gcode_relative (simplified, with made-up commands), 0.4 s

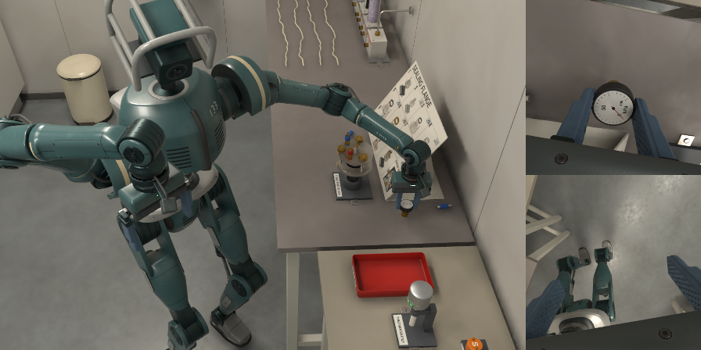R 388 -278 543, 0 0 -100, 0 -100 0, 110. L 458 503 75, 1 0 -100, -71 -70 -1, 41. Base. Camera 1047 -600 1337, -54 48 -69, 68 73 -3

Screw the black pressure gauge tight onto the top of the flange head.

T2 G91 G1 X-36.5 Y-0.4 Z83.6 A-0.2 B0.1 C-2.3 S30.6
